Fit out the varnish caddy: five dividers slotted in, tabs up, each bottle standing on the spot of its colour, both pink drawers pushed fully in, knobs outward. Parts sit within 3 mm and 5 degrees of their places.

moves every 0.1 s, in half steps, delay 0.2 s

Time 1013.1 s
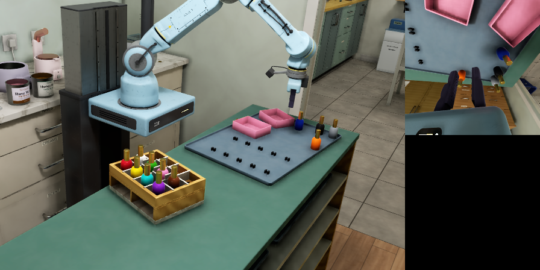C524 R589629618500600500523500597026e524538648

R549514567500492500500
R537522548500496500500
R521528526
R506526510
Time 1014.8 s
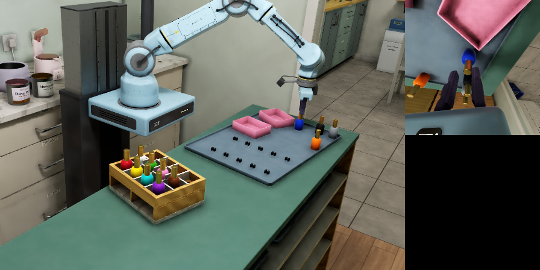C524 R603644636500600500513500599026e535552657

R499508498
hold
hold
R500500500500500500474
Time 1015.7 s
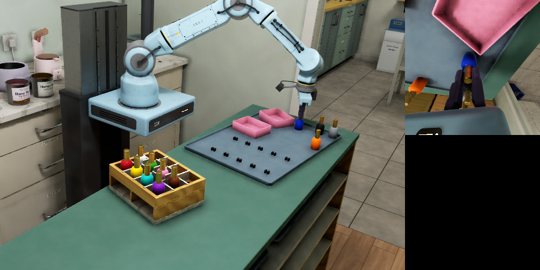C524 R602647636500600500513500599014e536553657

R500498500
R499484498
R496466495
R482448482
R462440466500504500500
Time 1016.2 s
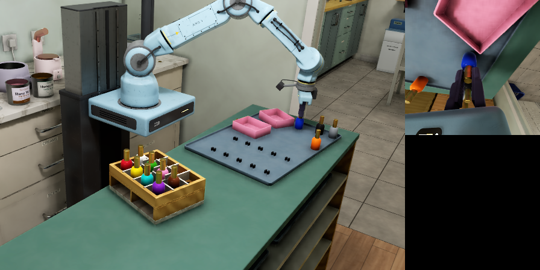C524 R602645635500600500513500599014e536553657

R442454448500510500500
R428474434500514500500e461452479
R421486428500520500500e463458478
R421488426500524500500
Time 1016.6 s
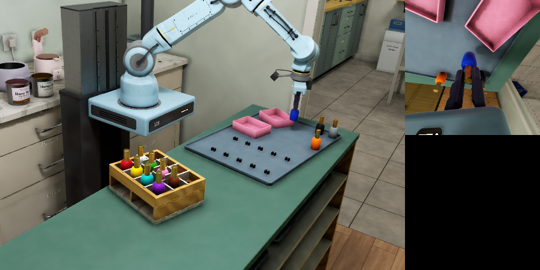C524 R593634627500600500518500598014e529543654

R421488426500526500500
R421488426501526502500
R419488427501526502500
R419488427500526500500
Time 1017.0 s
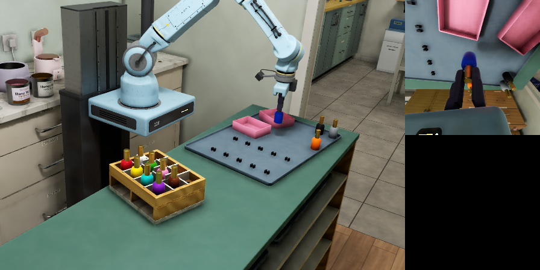C524 R575632611500600501536499593014e521535648

R419488427500526500500
R421488426500526500500
R421488426500526500500e474486474
R418488425498526501500e476488473
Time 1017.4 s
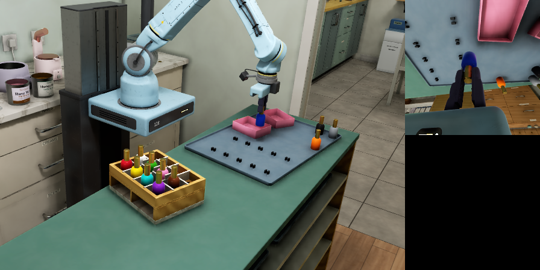C524 R558629595500600501553499585014e513529641

R419488427499526503500
R421488426501526502500
R421488426500526500500
R418488425500526500500
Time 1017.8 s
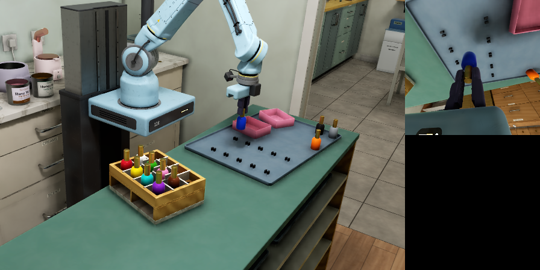C524 R538626577500600501570500571014e506525632

R419488427500526500500
R421488426500526500500
R421488426500526500500
R421488428500526500500e488508460
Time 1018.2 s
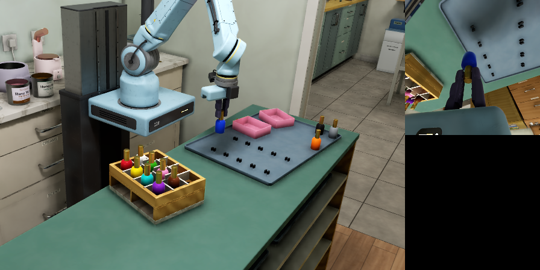C524 R523624563500600501582499558014e501524625

R421488428498526501500
R421488426498526501500
R418488425500526500500
R421490426500524500500
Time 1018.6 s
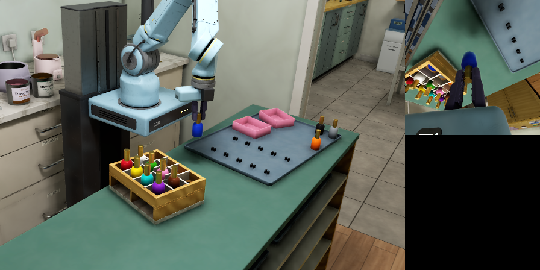C524 R503621545500600500592500538014e496526613

R421490426500520500500
R425490431500516500500
R436500444500510500500
R452512457498506501500
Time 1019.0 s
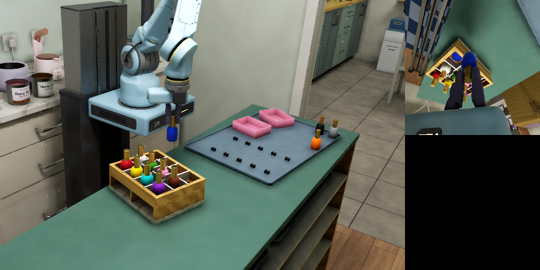C524 R488619531501600501597499525014e492529604

R475522476
R492522490
R499516498
hold
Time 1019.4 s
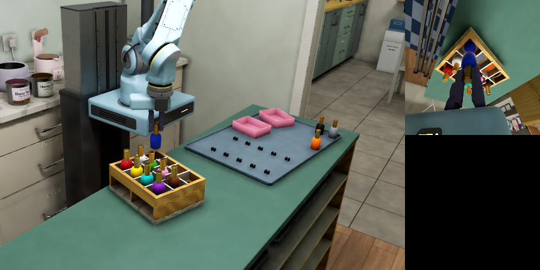C524 R480623524500600500598500521014e489534595

hold
hold
R499514503e509510496
R500532504
R502544504
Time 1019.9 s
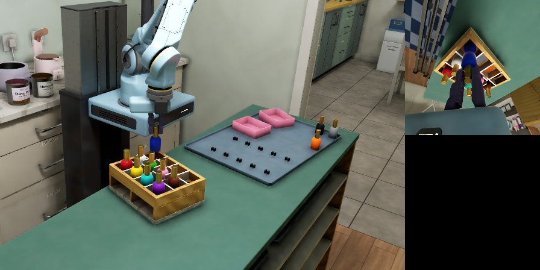C524 R480624524500600500598500521014e489534595

R501546502
R500536500
R500524500
hold
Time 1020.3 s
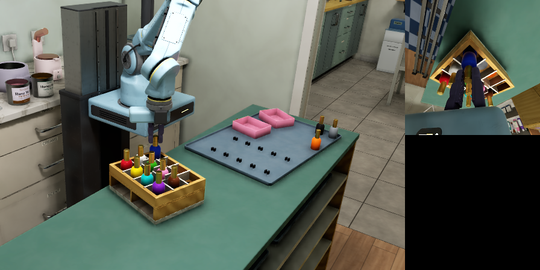C524 R480633524500600500598500521014e491539592

hold
hold
R500502500500500500512
hold
hold
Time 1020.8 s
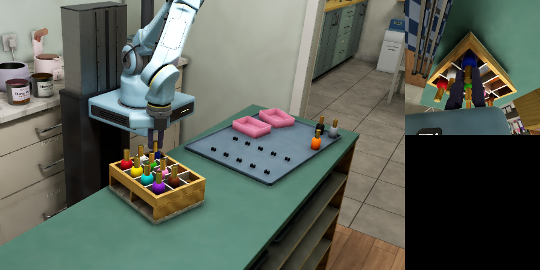C524 R480635524500600500598500521014e491539591

hold
R500490500
R502474499
R509458505
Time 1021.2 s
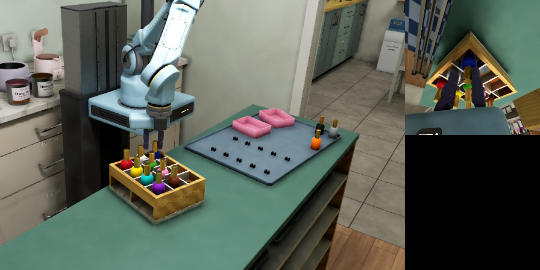C524 R480635524500600500598500521026e491539591

R520448513
R541458527498496501500
R567478544498492501500
R587496555498488501500
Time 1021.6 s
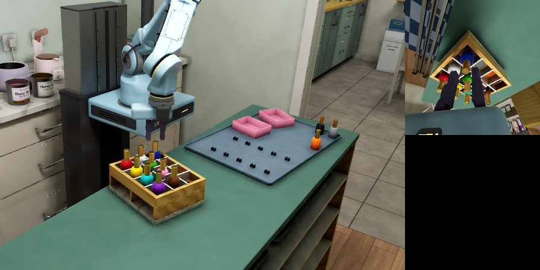C524 R482627525500600500598500521026e491535595

R593502559497482499500
R596502560497478497500e533486554
R594504561497478499500
R596504560497476499500
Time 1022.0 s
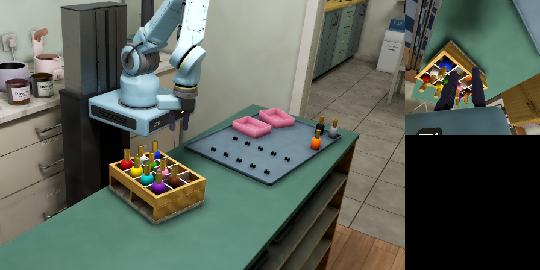C524 R499625536500600498595500530026e497531606

R593504559497476497500
R593504559497476497500
R593504559497476499500
R593504559497478497500
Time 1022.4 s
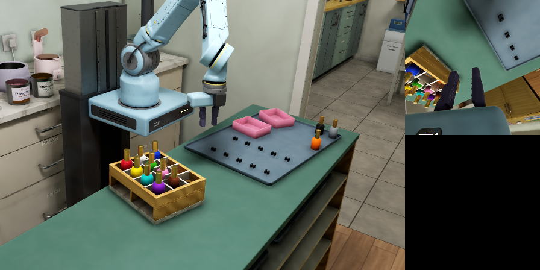C524 R519625549502600496589500546026e503529617

R593504559497478497500
R593504559497476497500
R596504560497474497500e530512537
R593502559498476496500e532514537
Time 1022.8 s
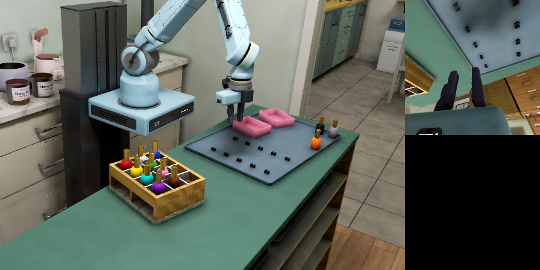C524 R539626562505600494580500561026e508529626

R594502561498478496500
R594504561497476497500
R593504559497476497500
R596504560498476496500
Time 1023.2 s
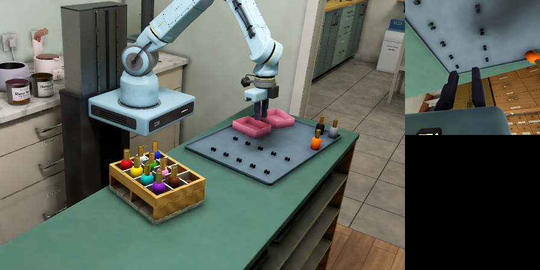C524 R560627576508599493567499574026e515532634

R596504562498476496500
R594504561498476496500
R596504562498476496500
R596504560498476496500
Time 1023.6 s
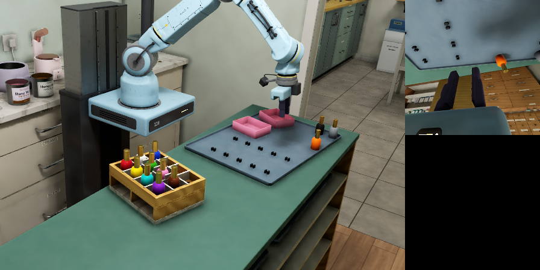C524 R580628589511599493553500585026e522537639

R593504559498476494500
R594504561498478494500
R593502559498478496500e540554518
R594504561500480496500e544564517
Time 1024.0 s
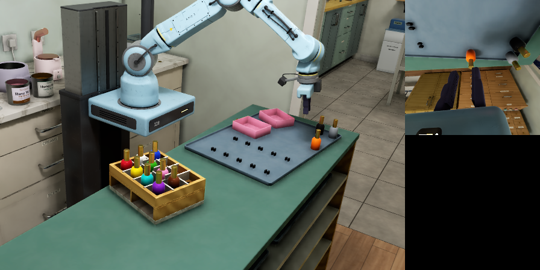C524 R601629602515599494536500593026e529545643

R591504560500484496500
R582508553499488498500
R568518546499492498500
R544526530
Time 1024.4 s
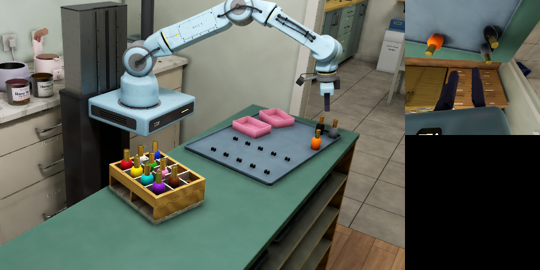C524 R624629616519598496521500598026e541563646

R520526513
R507522501
hold
R500502500
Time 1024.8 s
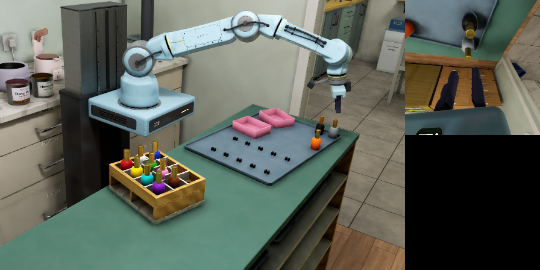C524 R632634622519598496519500598026e544571646

hold
hold
R500510500
R501520502
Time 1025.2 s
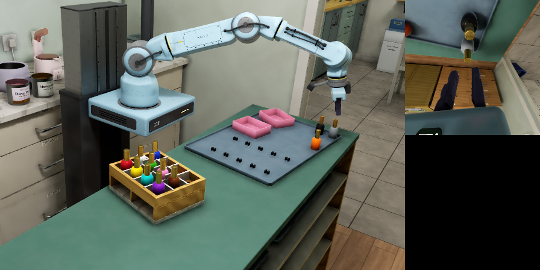C524 R632635622520598496519500598026e545571646

R501526502
R501526502
R499530498
R499534498
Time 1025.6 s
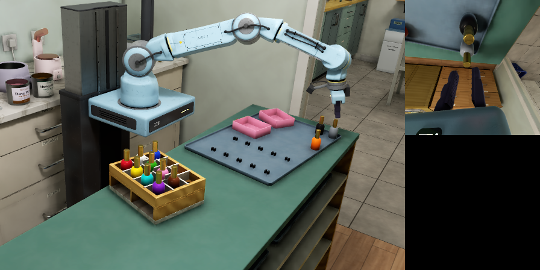C524 R632639622519598496519500598026e545573647

R499530498
R499520498
R499510498
hold
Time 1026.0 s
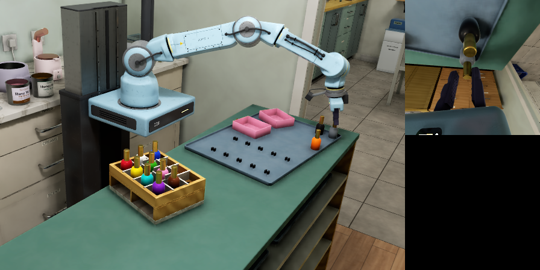C524 R632645622519598496519500598026e546575646

hold
hold
R501498502500498500474
hold
R500500500
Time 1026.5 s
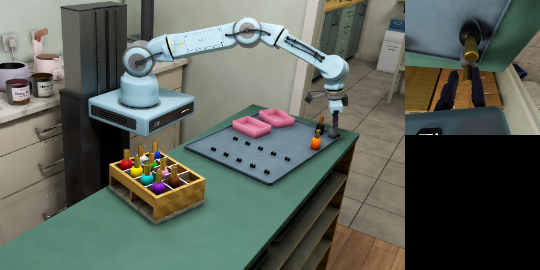C524 R632647622519598496519500598026e546576646

hold
hold
hold
hold
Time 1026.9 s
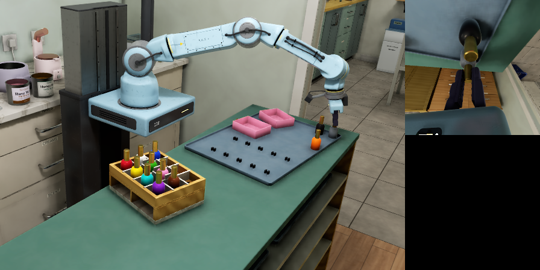C524 R632647622520598497518500598014e546576646

hold
R500492500
R500478500
R499450498
R496422495
R481414484500502500500
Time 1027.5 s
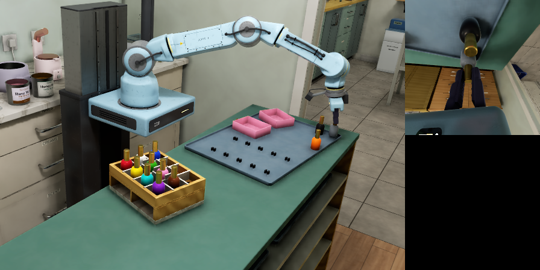C524 R632643622519598497518500598014e546575646

R457424468500504500500
R436450453501508502500
R423474443501512502500
R416492437500516500500e459432495
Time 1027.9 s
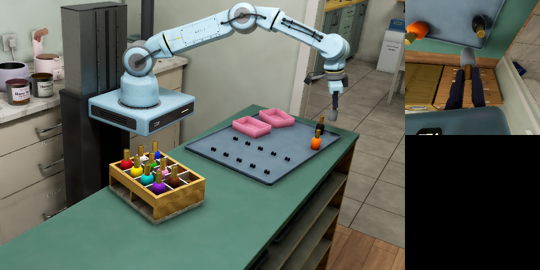C524 R623626615519598496521500598014e539559645

R413496434500520500500
R413494434500522500500
R413494434500522500500
R414494436500522500500
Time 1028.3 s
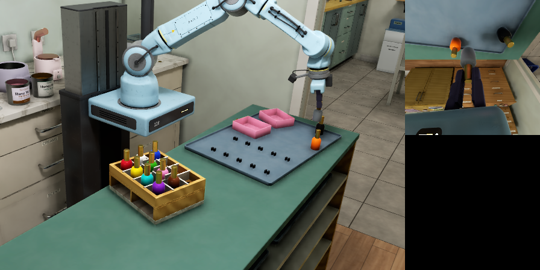C524 R607625603519598494533499594014e532548644

R414494436500522500500
R414496436499522503500
R413496434499524503500
R416494437500522500500
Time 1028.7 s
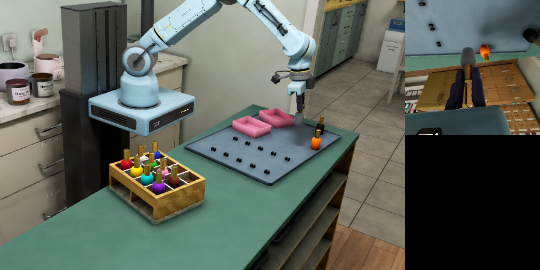C524 R588624589518598491548499588014e523538640

R413494434500522500500e469476478
R413494434500522500500e472482479
R416496437500522500500e473484476
R414496438500522500500
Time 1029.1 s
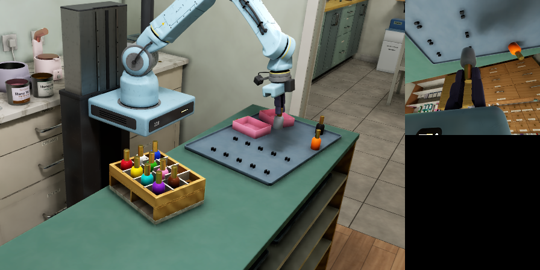C524 R569622575516598488562499578014e516532635

R414494436500522500500
R414494436501522502500
R413494434501522502500
R414496436500522500500
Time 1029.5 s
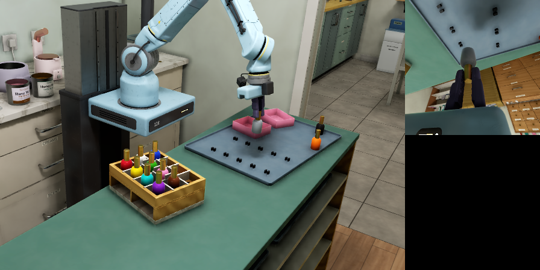C524 R551622561514598486574499567014e509529629

R412494437500522500500
R414494436498522501500
R412496437498522501500
R411496435500522500500e482506462
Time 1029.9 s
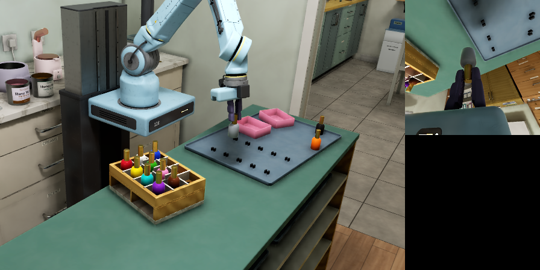C524 R530620546511598483585499552014e502527620

R414494436500522500500
R416494437500522500500
R412494437500522500500
R414496436500518500500
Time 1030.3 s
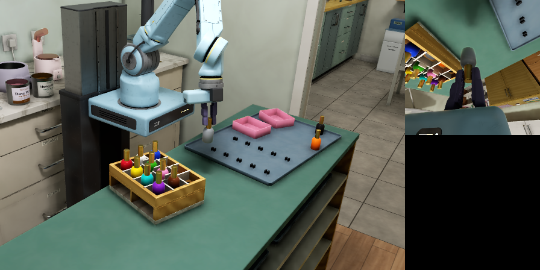C524 R513619534508598482592499539014e499528614

R416496437498514501500
R424502445498510501500
R439512456500506500500
R460522471500504500500
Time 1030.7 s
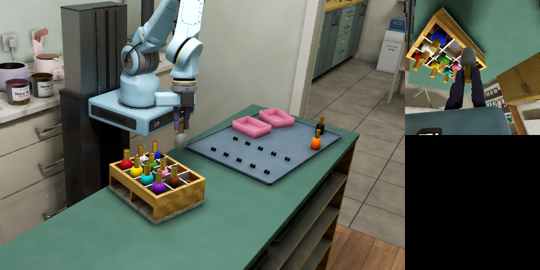C524 R495619520506598481596500527014e493530603

R484524487
R497518497
R499510498
hold
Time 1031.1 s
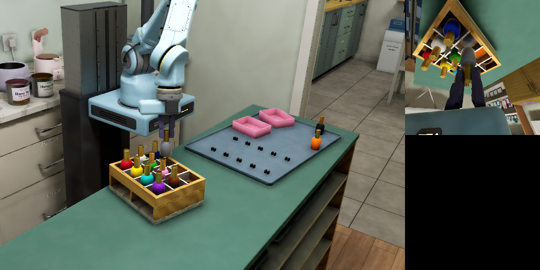C524 R488623515506598481597499525014e490534596

hold
R501498502
R501506502
R503522501
R503538501502500499500e512518487
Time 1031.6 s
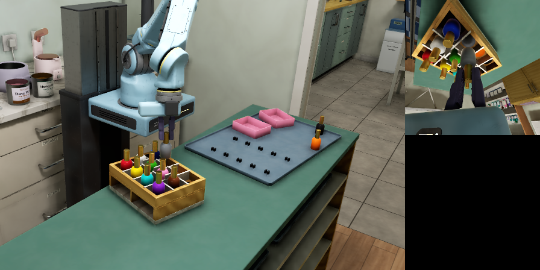C524 R488624515505598481597500525014e490534596

R501548502
R501544502
R500530500
R500516500
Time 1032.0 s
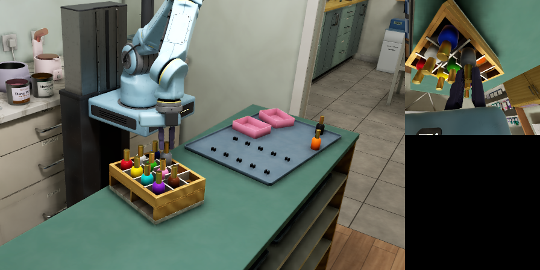C524 R488632515506598481597499525014e492537593

hold
hold
R500502500500500500512
hold
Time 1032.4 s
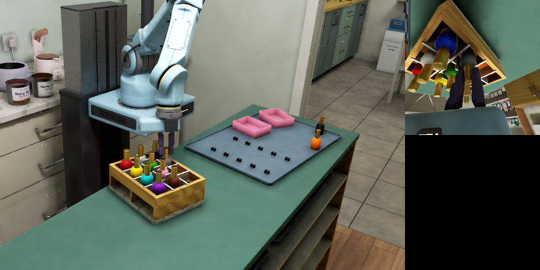C524 R488635515506598481597499525014e492539592

hold
hold
R500492500
R503478501
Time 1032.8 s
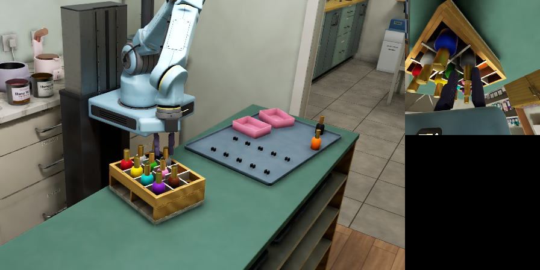C524 R488635515506598481597499525026e492539591

R507460506
R515450509500498500500
R534456521502496499500
R561476538503492501500
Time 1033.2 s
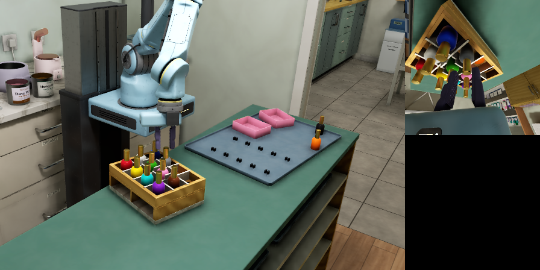C524 R489629516506598481597499525026e492537594

R581492551503488501500
R588500557503482501500
R586504558503480503500
R591506558505478502500
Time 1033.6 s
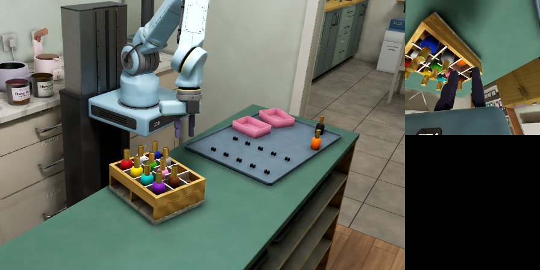C524 R505625526507598483594499534026e497532604

R591506560505478502500e535500538
R589504559505478502500e535502538
R591504560505476502500e531504535
R591504558505476502500e531506533
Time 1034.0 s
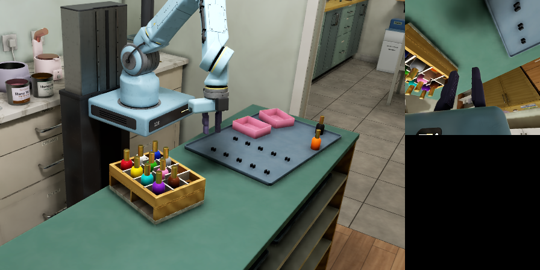C524 R522626537507599487588500547026e502532610

R587504555503478503500
R589506559503478503500
R589506559503478503500
R588504557503478503500
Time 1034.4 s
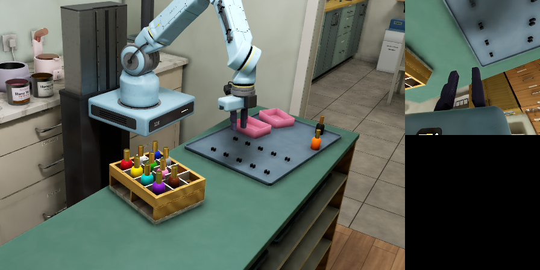C524 R541626550507599492579500561026e509533617

R587504555503478503500
R588504557503478503500
R588504557503478503500
R589504559503478503500
